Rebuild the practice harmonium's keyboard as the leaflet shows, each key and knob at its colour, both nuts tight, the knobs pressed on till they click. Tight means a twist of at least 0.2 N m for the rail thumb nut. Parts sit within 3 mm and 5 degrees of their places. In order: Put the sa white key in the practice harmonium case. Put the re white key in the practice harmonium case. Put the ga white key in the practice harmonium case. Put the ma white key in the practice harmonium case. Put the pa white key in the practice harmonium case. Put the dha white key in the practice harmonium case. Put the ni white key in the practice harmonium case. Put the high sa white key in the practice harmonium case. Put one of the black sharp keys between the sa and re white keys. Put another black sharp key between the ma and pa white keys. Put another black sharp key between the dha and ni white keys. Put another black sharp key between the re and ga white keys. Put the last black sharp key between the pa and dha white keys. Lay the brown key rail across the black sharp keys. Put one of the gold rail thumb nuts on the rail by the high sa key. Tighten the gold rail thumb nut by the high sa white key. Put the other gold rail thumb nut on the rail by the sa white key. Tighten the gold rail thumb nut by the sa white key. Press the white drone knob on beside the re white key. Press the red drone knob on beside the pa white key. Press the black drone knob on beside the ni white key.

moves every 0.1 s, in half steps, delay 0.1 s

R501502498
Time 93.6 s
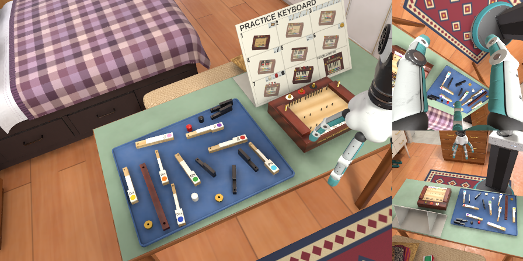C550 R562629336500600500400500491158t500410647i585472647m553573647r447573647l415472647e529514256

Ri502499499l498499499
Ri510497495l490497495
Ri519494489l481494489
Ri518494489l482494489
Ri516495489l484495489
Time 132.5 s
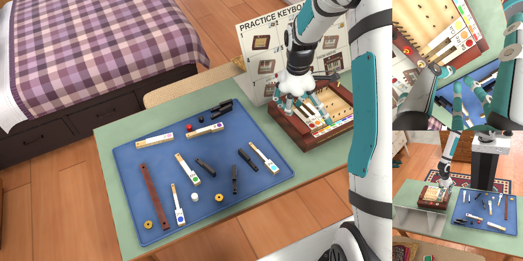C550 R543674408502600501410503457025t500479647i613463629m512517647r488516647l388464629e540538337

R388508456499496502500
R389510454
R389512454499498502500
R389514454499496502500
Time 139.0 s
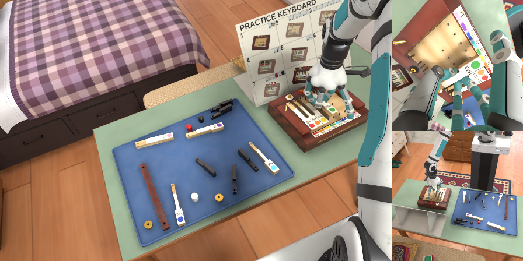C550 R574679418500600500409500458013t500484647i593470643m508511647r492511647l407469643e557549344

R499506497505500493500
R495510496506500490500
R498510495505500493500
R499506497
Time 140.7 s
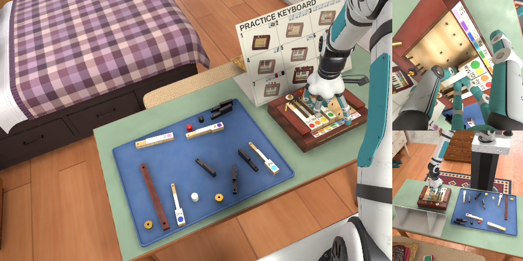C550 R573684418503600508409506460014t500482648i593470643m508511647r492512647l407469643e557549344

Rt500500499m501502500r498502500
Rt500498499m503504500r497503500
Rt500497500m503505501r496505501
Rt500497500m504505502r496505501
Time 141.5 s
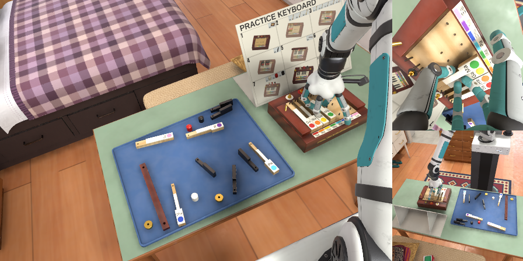C550 R573684418503600508409506460023t500479647i593470643m510514645r488516646l407469643e557549344

R500500496m503505503
R500496496
R499492497
R501490498r501498500
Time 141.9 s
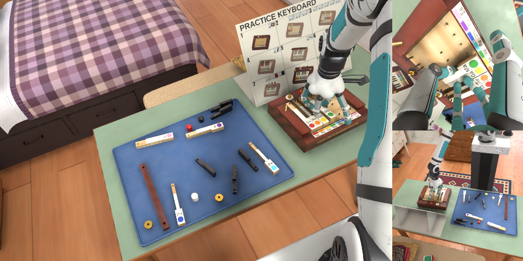C550 R573683418503600508409506460027t500480647i593470643m513518648r487518648l407469643e557548344

R501492498i508497495m499499499r502498499l492497495
Rt500501500i512496492m498498499r502498499l487496491
Ri515495490m498497499l485495490
Rt500501499i512496491m499498499l488496491
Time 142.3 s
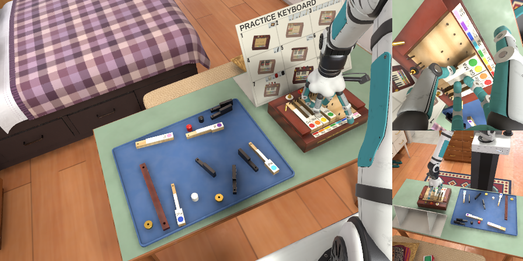C550 R573682417503600508409506460024t500480647i603467637m512516647r488516647l396466636e556547343

R501500498499500502500t500499499i508497493m500500499r500501499
R501498496491500505500t500496500i505498496m503504500r498503500l496499496
R506498491484500507500t500492500m505507500r495506500
R511500478488500504500t500490500m506509500r494508500
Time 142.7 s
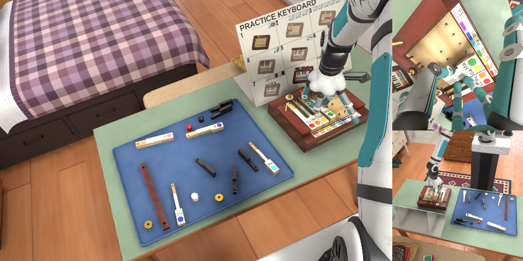C550 R574682417500600502408501460029t500477647i612463630m513518647r487518647l389464630e558549344

R514502465t500491500m505507500r495507500
R514504465
R511510472t500498500r498503500
R504514484
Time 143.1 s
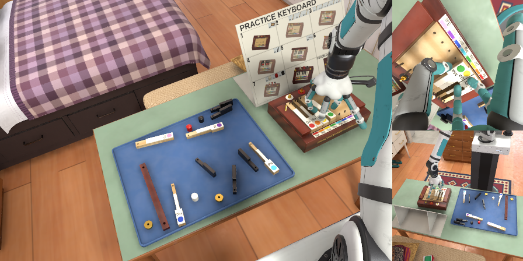C550 R576683410500600500408500460046t500468647i612463629m518525647r482525647l388463629e559547342

R498514493
R495510496
R495504496
R493502495
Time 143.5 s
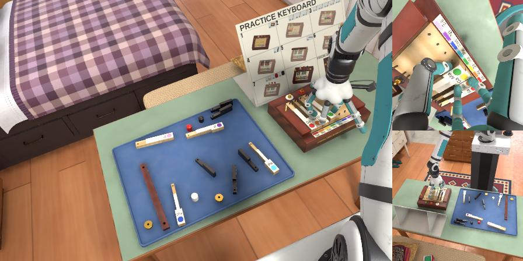C550 R576684409500600500408500460046t500469647i612463629m518525646r481525646l388463629e559547343

R493498495
R497492497
R503486499
R503490499
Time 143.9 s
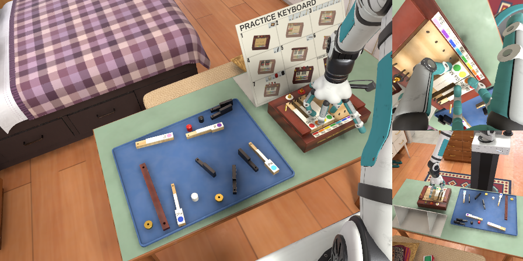C550 R575683409500600500408500460046t500469647i612463629m518525647r481525646l388463629e559546342

R501496498
hold
hold
R499480497t500502500m499499500r501499500
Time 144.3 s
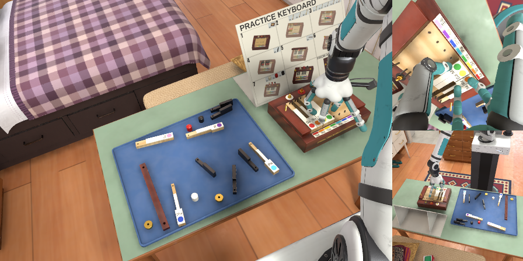C550 R575682409500600500408500460046t500469647i612463629m518525647r481525646l388463629e559545341

R493460495t500506500m497496500r503496500
R467458485500498500500t500509500m495493500r505494500
R436470471500496500500t500511500m494491500r506492500
R411490459500494500500t500505500m496494500r506491500
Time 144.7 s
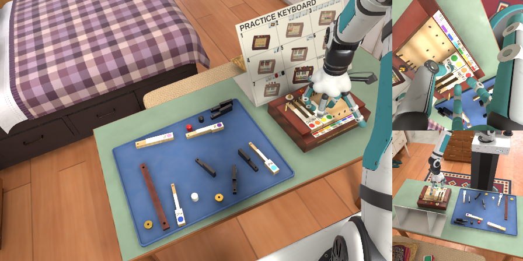C550 R568674406500600500409500459032t500477647i612463629m514520647r485520647l388463629e554538336

R396510453500494500500t500505500m497496500r503496500
R391522449500494500500t500503500m497497500r503496500
R393528450499492502500t500504498i499500501m498497498r501499498l501500501
R394536452499492502500t500501500i500500499m499499500r501499500l499500500
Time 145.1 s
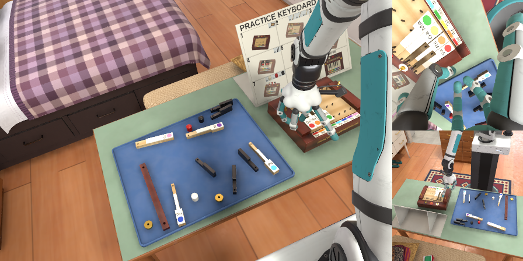C550 R544678395500600500411500454021t500482647i612463630m511515647r489515646l388463629e543534334

R400540454m499499500r501499500
R417542461499496502500t500500501m500500501
R437540469499496502500
R462540481i502499498
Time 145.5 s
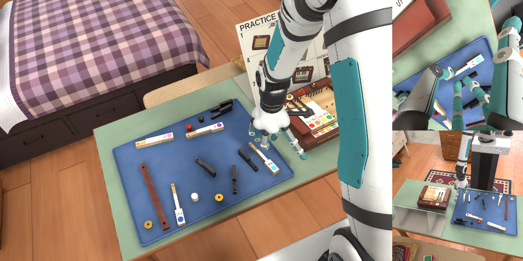C550 R527685387500600500413500451019t500482647i609464633m510514647r490514647l387463629e534536335

R485536490i502499498
R497522497
Ri504499496
R503502499
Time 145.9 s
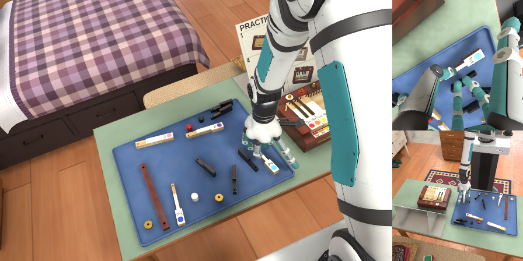C550 R523691386500600500413500451019t500483647i608464633m510514647r490514646l387463629e531540338

hold
Ri502499498
hold
R501508498
R501520498i504499496
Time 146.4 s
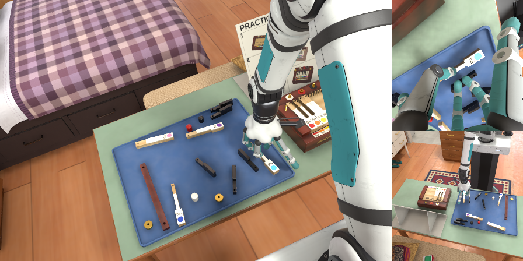C550 R523692385500600500413500451019t500483647i608464633m510514647r490514646l387463629e531540338

R501530498
R502534501503498499500
R503534499
R501528498500500500500
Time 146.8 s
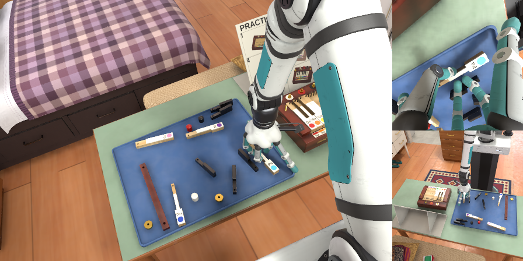C550 R523699386500600500413500450019t500483647i608465633m510514647r490514646l387463629e530545342

R501518498
R501508498
hold
hold
Rt500504500m498497500r502497500
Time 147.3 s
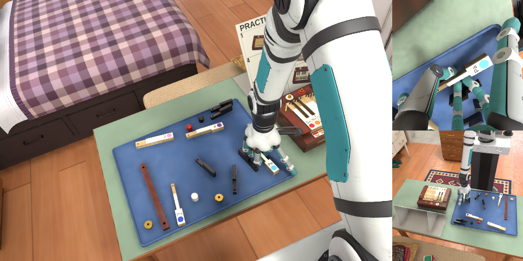C550 R523701385500600500413500450018t500483647i608465633m510514647r490514646l387463629e530546343

Rt500505500m497496500r503496500
Rt500506500
Rt500506500m497495500r503496500
Rt500501500m496494499
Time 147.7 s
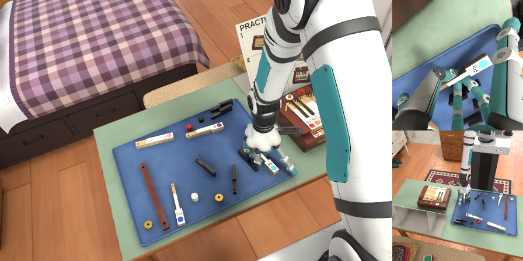C550 R523701385500600500413500450011t500488647i608465633m509512648r492511647l387463629e530546343

Rt500500499m496494499r500499499
Rm495493499
Rm494492500
Rt500503499m495493500r501498499
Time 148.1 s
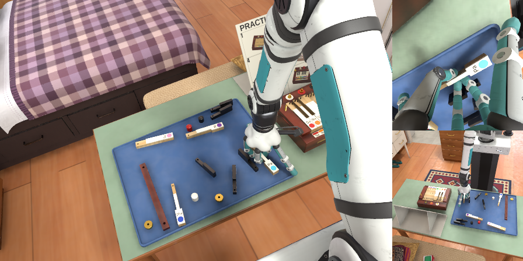C550 R523700385500600500413500450009t500486647i608465633m506509649r492511647l387463629e530546343

Rt500507497i503499497m497495495r503496498l502500502
Rt500509495i499500500m497495493r504495497l505502505
Rt500509496i497501502m497494494r504495498l506502506
R501496503t500507497i496501503m496493495l507502506
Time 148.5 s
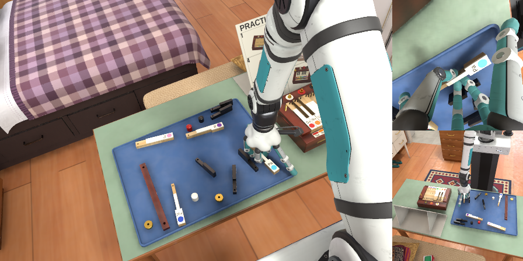C550 R523701385500600500413500450007t500488647i605466636m506509648r493510646l390465632e530546343

R502476501i498501501r502495498l506502505
R507456503l504501503
R518438509
R536432523500502500500i503499498l501500500
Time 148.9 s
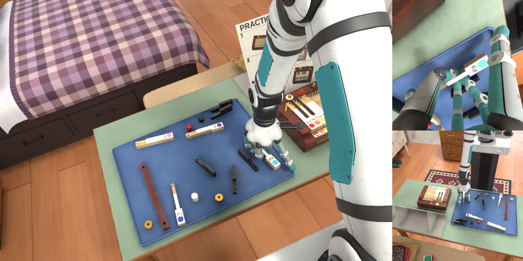C550 R525691387500600500413500450007t500488647i599468641m506509648r493509647l398467639e532540338

R557434540498504499500
R575442551
R581450555496504499500
R586458560
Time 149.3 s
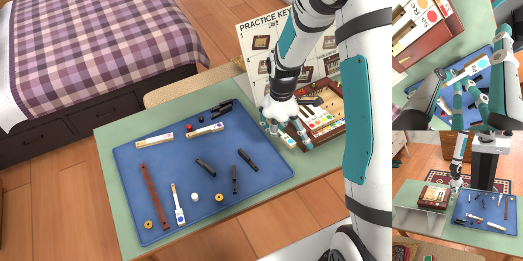C550 R540678397500600499412500453007t500488647i602467638m506509648r493509647l402468641e541536335

R590468561499504497500
R590478561499506497500t500507496m497493496r502495497l496499497
R591488564498506499500
R589500563498504499500
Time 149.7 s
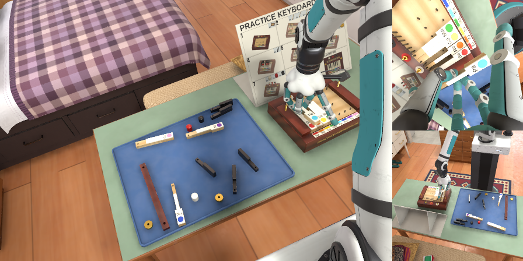C550 R560672411501600497410499456007t500488647i602467638m506509648r493509647l403468642e550541339

R585510557499504497500
R572518547499504497500
R553526536
R532530521
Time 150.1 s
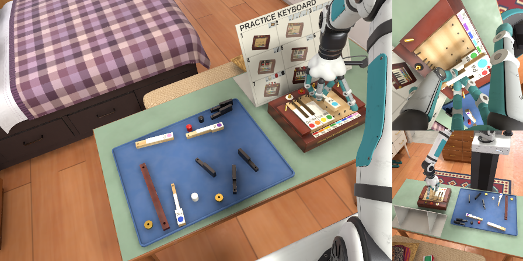C550 R576676422502600495409499458007t500488647i602467638m506509648r493509646l403468642e558552346

R514532508501502498500m498493496r501494497
R504524500
R500510500
hold
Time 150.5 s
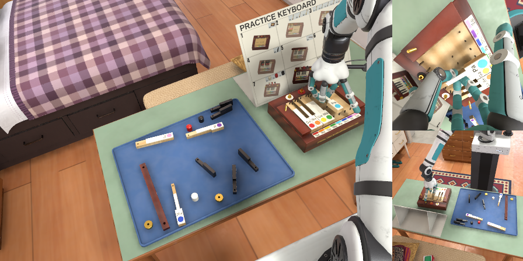C550 R578681424502600495409500459007t500487647i602467638m506508648r493509646l403468642e559556348

R499502497m499494497
hold
R500502496505500498500
R498504493516500498500
R498504493517500496500
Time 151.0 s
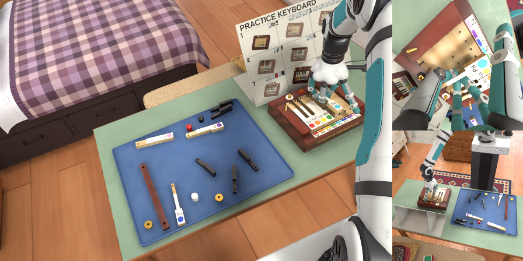C550 R578681424503600499409502459007t500487647i602467638m506509648r493509646l403468642e558553347

R500504494510500497500
R501508498
R501514498
R501518498504500501500
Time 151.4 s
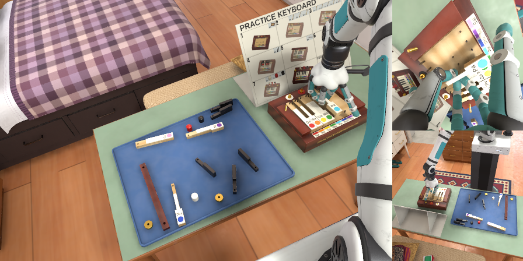C550 R578682423504600505409506459007t500487647i602467638m506509648r493509646l403468642e558553346

R500518496507502503500
R501512496507502503500
R501506498
hold
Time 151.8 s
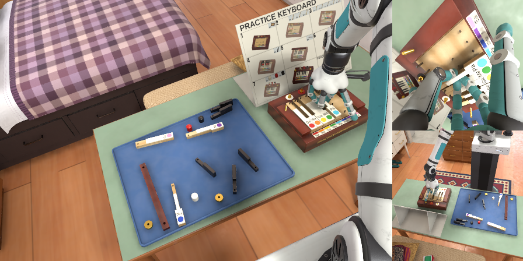C550 R578685423503600509408506460007t500487647i602467638m507508647r493509646l403468642e559553346

Rt500509495m499495498
hold
hold
Rt500507497m499496499r500496499
